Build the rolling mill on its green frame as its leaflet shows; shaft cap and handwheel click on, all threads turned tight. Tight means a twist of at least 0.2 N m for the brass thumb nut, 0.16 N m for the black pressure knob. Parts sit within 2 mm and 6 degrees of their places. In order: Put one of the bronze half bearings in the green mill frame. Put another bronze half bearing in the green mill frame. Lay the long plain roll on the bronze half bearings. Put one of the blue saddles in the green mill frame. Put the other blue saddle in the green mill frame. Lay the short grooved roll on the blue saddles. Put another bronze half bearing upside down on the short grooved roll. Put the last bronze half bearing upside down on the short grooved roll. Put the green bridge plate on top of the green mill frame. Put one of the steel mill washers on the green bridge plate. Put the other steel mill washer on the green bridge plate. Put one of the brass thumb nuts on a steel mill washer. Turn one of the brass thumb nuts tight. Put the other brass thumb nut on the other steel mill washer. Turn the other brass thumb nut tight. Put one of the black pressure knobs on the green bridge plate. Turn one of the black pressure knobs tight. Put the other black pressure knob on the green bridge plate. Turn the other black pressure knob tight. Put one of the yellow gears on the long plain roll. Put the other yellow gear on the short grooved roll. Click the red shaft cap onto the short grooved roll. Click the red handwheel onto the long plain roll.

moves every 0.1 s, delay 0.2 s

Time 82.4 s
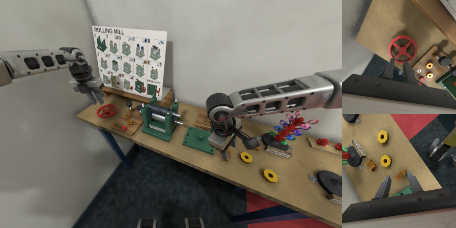C544 R553599302546588491437525427045e597524294 L408590363500600500600500500024e400523292

R498496500480477489500e468495513
R499497500485484492500e473491509
R499498501490490495500
R499499500494495498500
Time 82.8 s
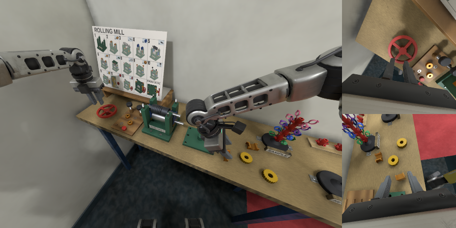C544 R552596302566574488475507404045e581523302 L408591363500600500600500500024e400522292

R500500500498498499500
hold
R500500500500500500500
hold
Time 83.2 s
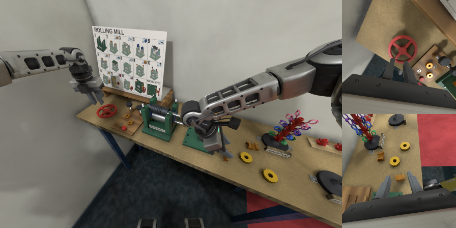C544 R552596303570571487482500402045e576522304 L408591363500600500600500500024e400523292

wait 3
R500510500
R501519500500499500500
R501519500
R501513501
